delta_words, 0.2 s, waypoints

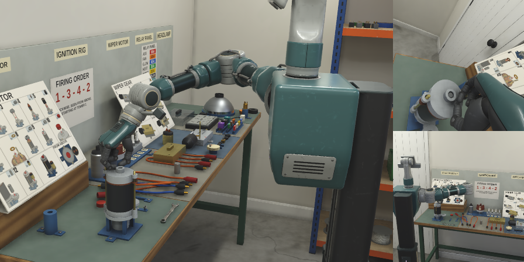R -206 480 1220, 1 100 0, -77 0 -63, 0, tips 18 35 106, 19 55 108, 6 43 68, -10 40 61, -21 40 55. Base. Camera 656, 1 28 96, 100 -4 0

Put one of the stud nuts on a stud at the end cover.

R up 2 ccw 1t501503498i500495498m500500497r500500497l500500498 B500500500
